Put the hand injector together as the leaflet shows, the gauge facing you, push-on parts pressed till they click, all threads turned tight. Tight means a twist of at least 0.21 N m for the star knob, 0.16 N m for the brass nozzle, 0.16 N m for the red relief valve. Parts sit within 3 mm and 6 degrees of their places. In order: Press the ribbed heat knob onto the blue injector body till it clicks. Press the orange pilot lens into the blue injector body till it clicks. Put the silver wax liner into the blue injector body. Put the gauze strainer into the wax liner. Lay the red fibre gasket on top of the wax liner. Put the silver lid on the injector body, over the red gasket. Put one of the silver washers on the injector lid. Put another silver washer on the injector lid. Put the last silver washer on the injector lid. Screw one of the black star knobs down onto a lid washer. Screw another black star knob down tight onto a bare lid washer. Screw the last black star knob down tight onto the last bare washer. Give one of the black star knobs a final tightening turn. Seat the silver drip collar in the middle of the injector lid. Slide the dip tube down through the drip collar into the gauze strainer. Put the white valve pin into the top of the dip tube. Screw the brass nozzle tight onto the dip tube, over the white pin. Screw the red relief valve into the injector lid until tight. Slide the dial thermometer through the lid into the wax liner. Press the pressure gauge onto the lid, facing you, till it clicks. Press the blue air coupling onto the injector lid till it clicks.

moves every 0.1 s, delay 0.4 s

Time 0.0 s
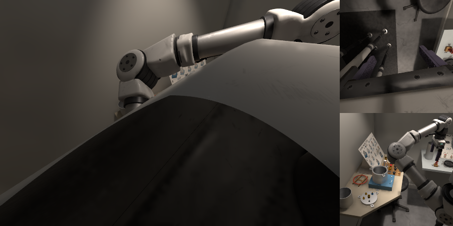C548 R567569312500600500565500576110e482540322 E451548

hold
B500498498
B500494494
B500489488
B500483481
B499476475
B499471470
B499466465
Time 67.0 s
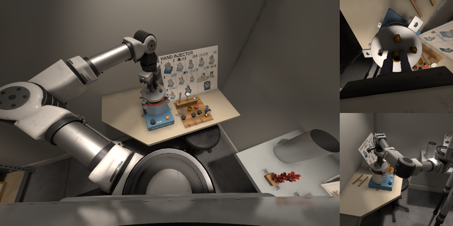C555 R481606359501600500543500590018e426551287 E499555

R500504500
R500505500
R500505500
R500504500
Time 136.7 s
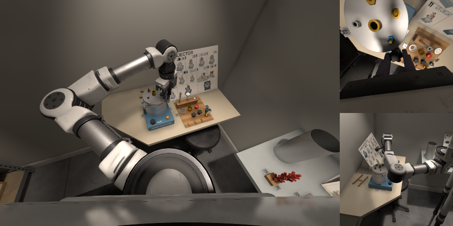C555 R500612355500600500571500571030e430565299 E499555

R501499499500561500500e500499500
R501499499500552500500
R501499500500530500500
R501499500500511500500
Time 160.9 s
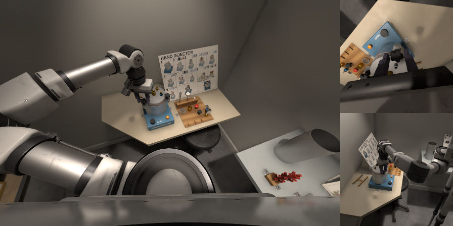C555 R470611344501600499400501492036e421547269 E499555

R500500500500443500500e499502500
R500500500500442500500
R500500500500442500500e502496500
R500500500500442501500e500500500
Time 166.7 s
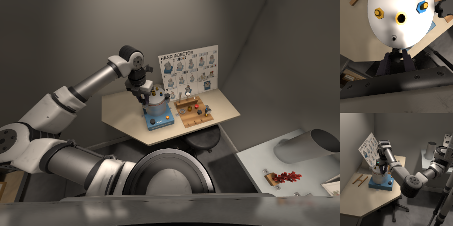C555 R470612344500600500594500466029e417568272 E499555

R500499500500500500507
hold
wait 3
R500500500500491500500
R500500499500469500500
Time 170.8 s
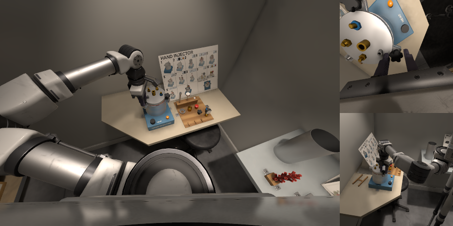C555 R470611344501600500495500400036e421545268 E499555

R500500500500517500500
R500500500500538500500
R500500500500552500500e494519502
R499500501500555500500
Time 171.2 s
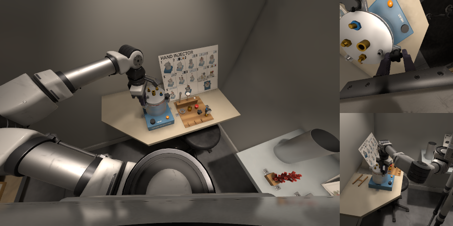C555 R470611344501600500495500400029e421545268 E499555

R499500501500555500500
R499500501500555500500
R500500502500555500500
R500500502500555499500
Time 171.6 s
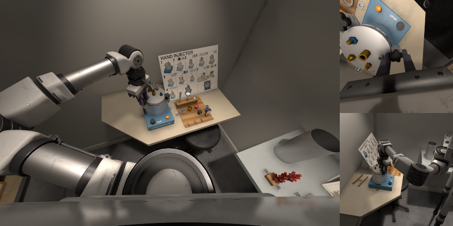C555 R470611344500600500437500422029e419551269 E499555

R500500502500556499500
R500500502500556500500
R501500502500556499500
R501500502500555499500
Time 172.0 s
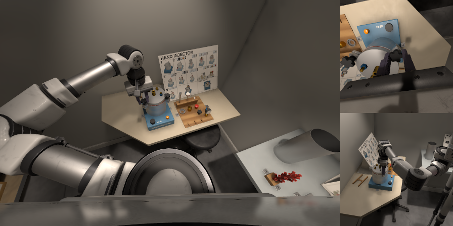C555 R469612344500600500401500487029e418557270 E499555

R501500502500555499500
R501500502500555499500e500514505
R502500502500556500500
R502500502499556500500e500497501
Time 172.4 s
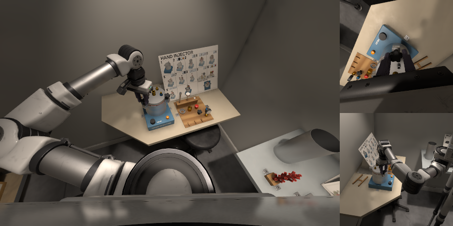C555 R469612344500600500415500553029e418562271 E499555

R502500501499555500500
R502500501499555500500
R502500501499556500500
R502500501499556500500e501499503
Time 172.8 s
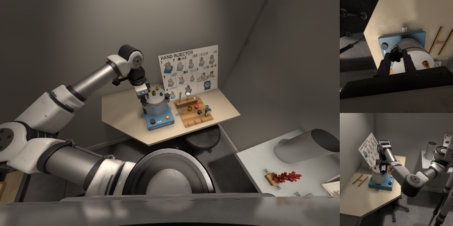C555 R470612344500600500486500599029e417565272 E499555

R502500500499555500500e501488499
R502500500499555500500
R502500500499556500500
R502500500499556500500
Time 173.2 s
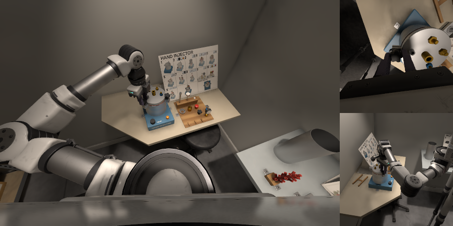C555 R470612344500600500551500586029e417566272 E499555

R501500499499556500500
R501500499499554500500
R501500499499538500500
R501500500500517500500
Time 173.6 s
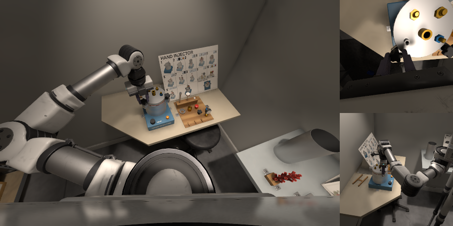C555 R470612344500600501599500517029e417567272 E499555

R501500500500504500500
hold
hold
R500500500500500500510
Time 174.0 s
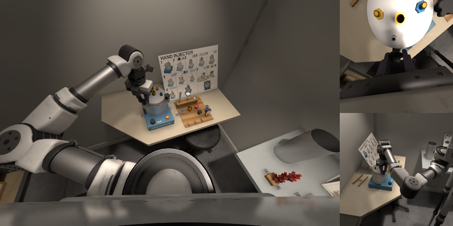C555 R470612344500600500594500465029e417570272 E499555

R500500500500500500507
hold
hold
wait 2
R500499500500491500500
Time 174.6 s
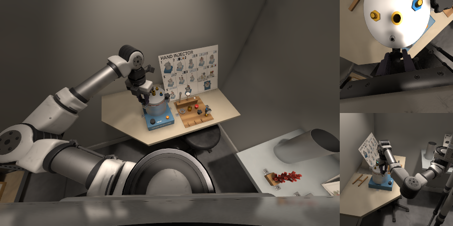C555 R470612344500600500593500464033e417570273 E499555

R500499500500470500500
R500500500500450500500
R500500500500441500500
R500500499500440500500
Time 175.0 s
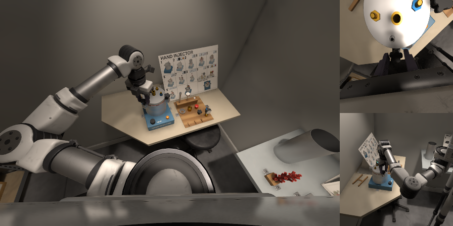C555 R470612344500600500595500468036e417569273 E499555

R500500499500440500500
R500500499500440500500
R500500500500440500500
R500500500500440500500
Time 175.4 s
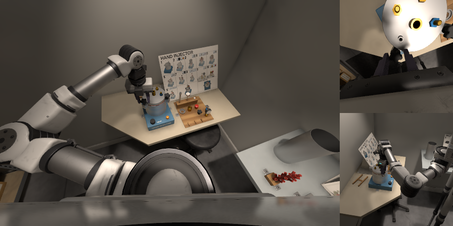C555 R470612344500600500595500531037e417565272 E499555

R500500500500440500500
R500500500500440500500
R500500500500440500500
R500500500500440500500
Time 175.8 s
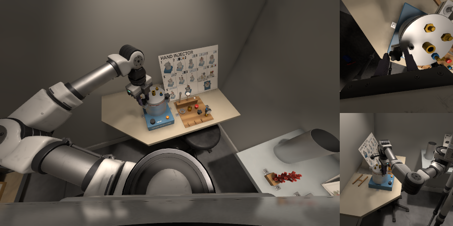C555 R470612344500600500541500591036e418559271 E499555

R500499500501440500500
R500500500501440500500
R500500500500441500500
R500500500500441500500
